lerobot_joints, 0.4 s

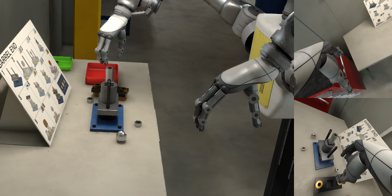R joints 100 75 -91 124 86 -44 33, 608 -161 181, 0 0 -100, 73 68 0, 63, tips 12 11 134, 26 91 135, 7 91 136, -11 44 71. L joints -8 88 54 123 95 -98 30, 417 530 319, 0 0 -100, -100 0 0, 104, tips 9 10 133, 25 -112 135, 7 -113 135, -11 -113 131. Torso joints 589. Base. Camera 725 1292 750, -16 -88 -44, -99 13 8
{"right_j1.pos": 100.1, "right_j2.pos": 74.5, "right_j3.pos": -91.3, "right_j4.pos": 124.0, "right_j5.pos": 85.7, "right_j6.pos": -44.1, "right_j7.pos": 33.2, "right_grip.pos": 61, "right_thumb_x.pos": 12.1, "right_thumb_y.pos": 11.1, "right_thumb_z.pos": 133.7, "right_index_x.pos": 25.9, "right_index_y.pos": 90.7, "right_index_z.pos": 135.4, "right_middle_x.pos": 7.1, "right_middle_y.pos": 90.8, "right_middle_z.pos": 135.6, "right_ring_x.pos": -10.6, "right_ring_y.pos": 43.7, "right_ring_z.pos": 71.0, "left_j1.pos": -7.6, "left_j2.pos": 87.5, "left_j3.pos": 54.0, "left_j4.pos": 122.7, "left_j5.pos": 95.0, "left_j6.pos": -98.3, "left_j7.pos": 29.7, "left_grip.pos": 100, "left_thumb_x.pos": 8.8, "left_thumb_y.pos": 9.9, "left_thumb_z.pos": 133.1, "left_index_x.pos": 24.9, "left_index_y.pos": -112.5, "left_index_z.pos": 134.8, "left_middle_x.pos": 6.5, "left_middle_y.pos": -112.6, "left_middle_z.pos": 135.3, "left_ring_x.pos": -11.4, "left_ring_y.pos": -113.3, "left_ring_z.pos": 131.3, "t1.pos": 589.3, "forward.pos": 0.0, "left.pos": 0.0, "turn_left.pos": 0.0}

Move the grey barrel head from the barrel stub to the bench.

{"right_j1.pos": 106.6, "right_j2.pos": 63.2, "right_j3.pos": -90.0, "right_j4.pos": 123.2, "right_j5.pos": 75.3, "right_j6.pos": -57.6, "right_j7.pos": 66.5, "right_grip.pos": 61, "right_thumb_x.pos": 11.9, "right_thumb_y.pos": 11.5, "right_thumb_z.pos": 133.7, "right_index_x.pos": 25.9, "right_index_y.pos": 90.5, "right_index_z.pos": 135.4, "right_middle_x.pos": 7.1, "right_middle_y.pos": 90.7, "right_middle_z.pos": 135.5, "right_ring_x.pos": -10.6, "right_ring_y.pos": 43.6, "right_ring_z.pos": 70.5, "left_j1.pos": -7.6, "left_j2.pos": 87.5, "left_j3.pos": 54.0, "left_j4.pos": 122.7, "left_j5.pos": 95.1, "left_j6.pos": -98.4, "left_j7.pos": 29.6, "left_grip.pos": 100, "left_thumb_x.pos": 8.8, "left_thumb_y.pos": 9.9, "left_thumb_z.pos": 133.1, "left_index_x.pos": 24.9, "left_index_y.pos": -112.5, "left_index_z.pos": 134.8, "left_middle_x.pos": 6.5, "left_middle_y.pos": -112.6, "left_middle_z.pos": 135.3, "left_ring_x.pos": -11.4, "left_ring_y.pos": -113.3, "left_ring_z.pos": 131.3, "t1.pos": 589.1, "forward.pos": 0.1, "left.pos": -0.1, "turn_left.pos": 0.0}
